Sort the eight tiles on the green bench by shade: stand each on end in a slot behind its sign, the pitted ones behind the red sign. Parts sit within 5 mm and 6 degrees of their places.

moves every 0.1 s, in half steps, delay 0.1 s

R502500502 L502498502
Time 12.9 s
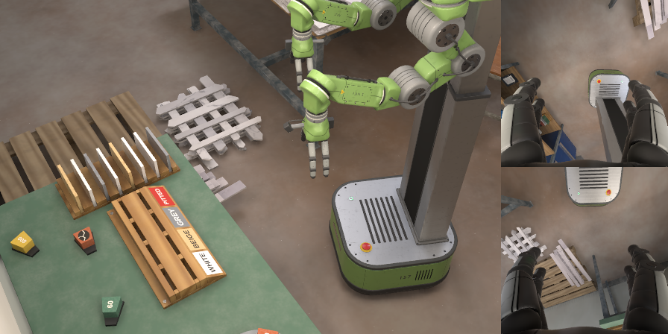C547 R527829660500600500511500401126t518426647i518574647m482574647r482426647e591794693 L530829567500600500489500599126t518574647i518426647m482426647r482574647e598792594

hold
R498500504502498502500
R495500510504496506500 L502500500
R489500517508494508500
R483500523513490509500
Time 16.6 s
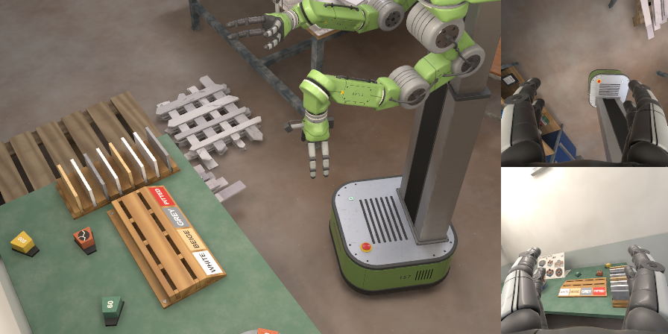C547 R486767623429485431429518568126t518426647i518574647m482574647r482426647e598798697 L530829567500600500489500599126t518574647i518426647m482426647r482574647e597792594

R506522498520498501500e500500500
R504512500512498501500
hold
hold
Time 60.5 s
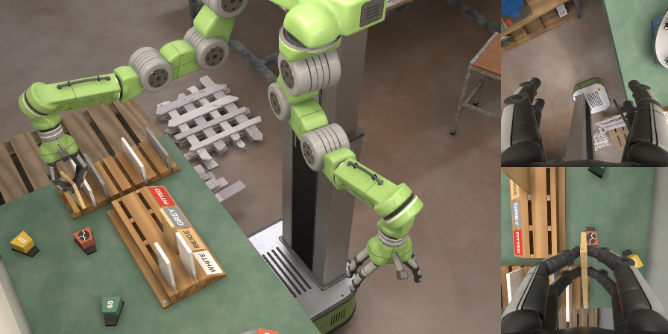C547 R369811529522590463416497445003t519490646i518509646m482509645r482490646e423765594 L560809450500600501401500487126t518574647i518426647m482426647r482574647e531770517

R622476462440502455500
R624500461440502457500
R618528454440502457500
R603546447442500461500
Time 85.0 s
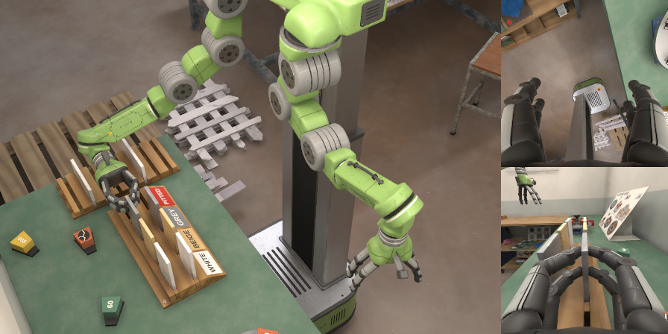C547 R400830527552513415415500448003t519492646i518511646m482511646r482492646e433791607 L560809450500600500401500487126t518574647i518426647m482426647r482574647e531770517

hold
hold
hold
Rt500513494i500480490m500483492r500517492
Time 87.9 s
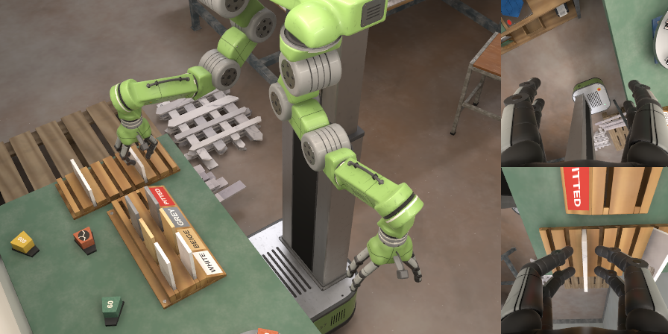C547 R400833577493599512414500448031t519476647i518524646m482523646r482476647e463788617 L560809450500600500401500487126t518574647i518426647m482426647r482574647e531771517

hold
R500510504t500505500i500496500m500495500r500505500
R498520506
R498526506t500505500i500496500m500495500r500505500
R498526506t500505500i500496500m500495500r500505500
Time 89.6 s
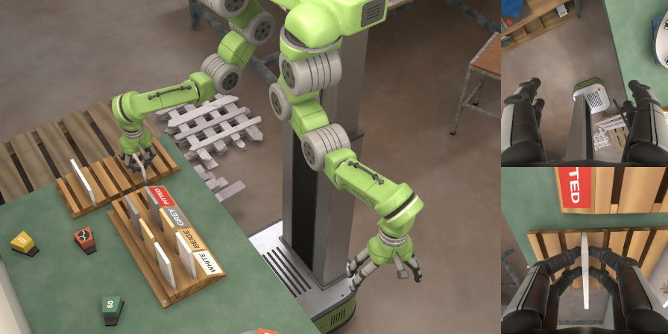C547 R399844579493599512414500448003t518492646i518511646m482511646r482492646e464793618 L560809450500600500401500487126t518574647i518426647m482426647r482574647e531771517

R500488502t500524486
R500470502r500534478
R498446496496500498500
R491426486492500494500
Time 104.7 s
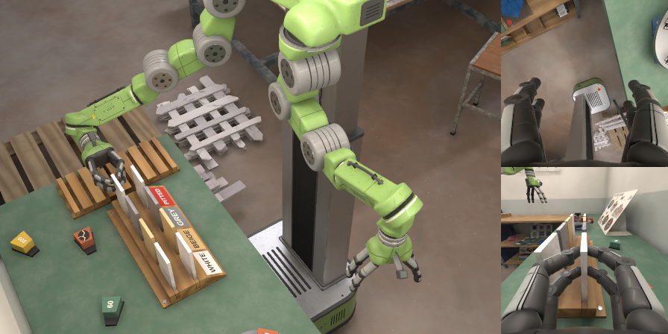C547 R388830547552513416415499447003t518490646i518509646m482509646r482490646e422784613 L560809450500600500401500487126t518574647i518426647m482426647r482574647e531771517

R502496504t500520489i500472483m500471483r500528484
Rt500508497i500488495m500488495r500512495e506506502
Rt500499500i500501500m500500501r500499500
R500494504t500499500i500501500m500501500
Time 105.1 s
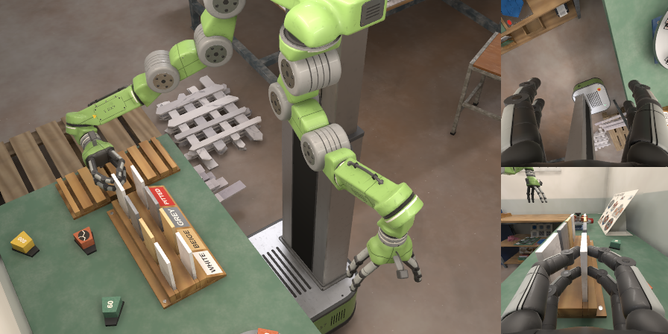C547 R388830547552513416415498447005t518489647i518510647m482510647r482489646e423785613 L560809450500600500401500487126t518574647i518426647m482426647r482574647e531771517

R497492512500500500500t500499500i500501500m500501500r500499500e500504504 Le500498500
R489492523502500502500t500498500i500501500m500502499r500499500
R480488539508500506500t500495499i500505499m500505499r500496499
R471478552516500509500t500489500i500512500m500513499r500488500
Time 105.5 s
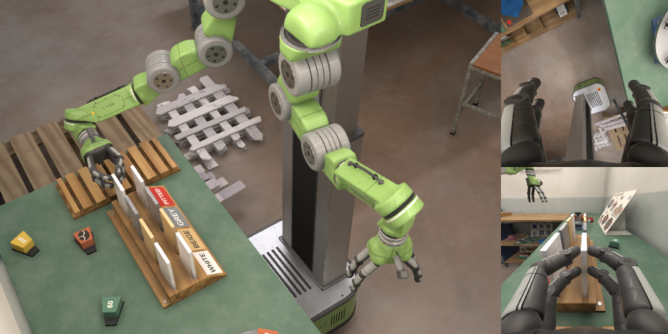C547 R385828552551517416415498448010t518486647i518513647m482512647r482487646e422785615 L560809450500600501401500487126t518574647i518426647m482426647r482574647e531771517

R469470556527500515500m500512500r500489500
R471466552531500518500m500508500
R478472539527500517500r500497500
R487482527519500511500
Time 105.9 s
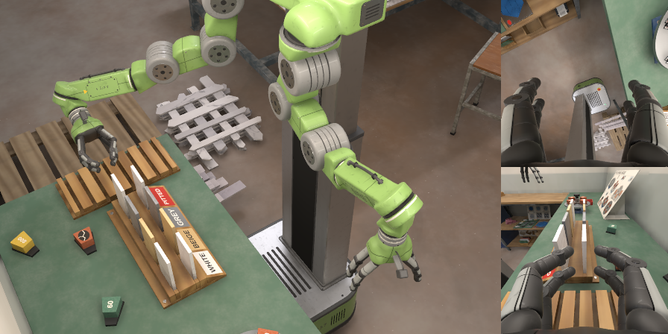C547 R379822563547539421415499448031t518477647i518523647m482523647r482476646e424779618 L560809450500600500401500487126t518574647i518426647m482426647r482574647e531771517

R495490512
R498496504502498502500
hold
R502500502500500500500
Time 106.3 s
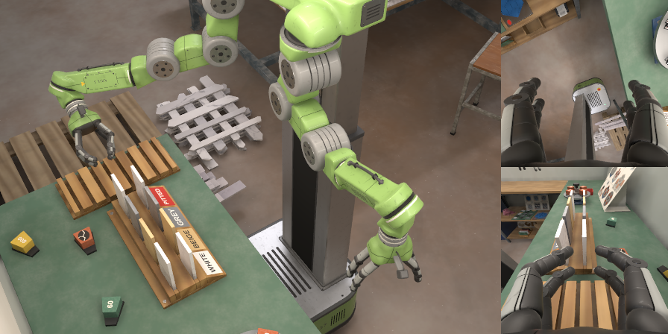C547 R378821564547544423415499448031t518477647i518524647m482523646r482476646e424778619 L560809450500600500401500487126t518574647i518426647m482426647r482574647e531771517

hold
R502498502
hold
hold
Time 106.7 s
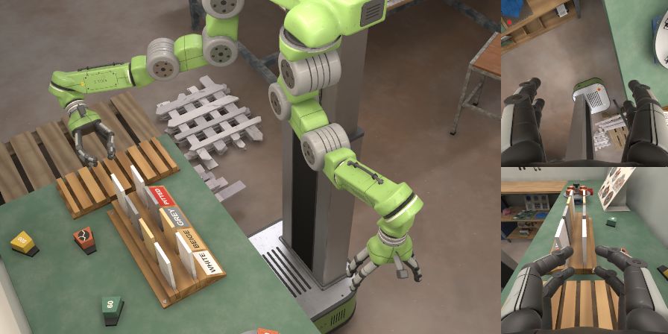C547 R378821564547544423415499448031t518477647i518524647m482523646r482476646e424778619 L560809450500600500401500487126t518574647i518426647m482426647r482574647e531771517

R502500500
hold
R502500500
hold
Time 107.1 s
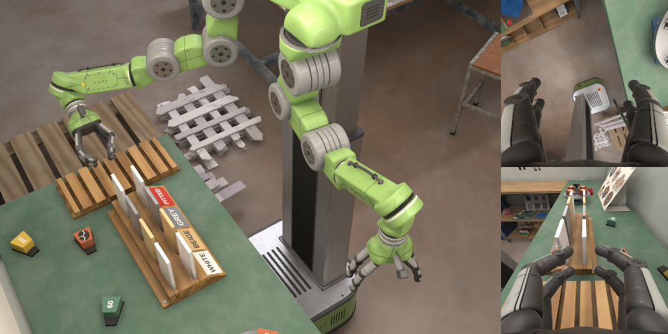C547 R378821564547544423415499448031t518477647i518524647m482523646r482476646e424778618 L560809450500600500401500487126t518574647i518426647m482426647r482574647e531771517

hold
hold
hold
hold
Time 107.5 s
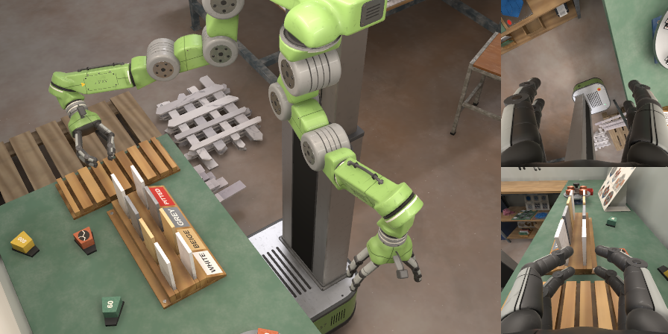C547 R378821564547544423415499448031t518477647i518524647m482523646r482476646e424778618 L560809450500600500401500487126t518574647i518426647m482426647r482574647e531771517

done
